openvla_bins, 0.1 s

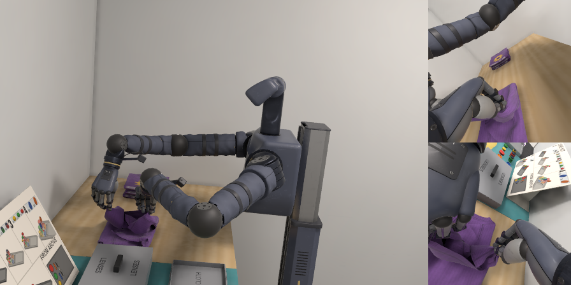R -372 226 1727, -10 88 46, -23 43 -88, 0, tips 14 42 123, 21 51 126, 3 49 124, -12 47 122, -27 49 109. L -223 240 1733, -9 88 46, 20 47 -86, 0, tips 14 -46 124, 22 -50 126, 4 -53 126, -13 -47 122, -28 -49 109. Base. Camera 1536, 9 -97 -21

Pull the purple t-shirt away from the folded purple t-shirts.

128 131 125 129 128 127 0 128 128 128 128 128 128 128 128 128 128 128 128 128 128 128 128 130 127 129 128 129 0 128 128 128 128 128 128 128 128 128 128 128 128 128 128 128 128 128 128
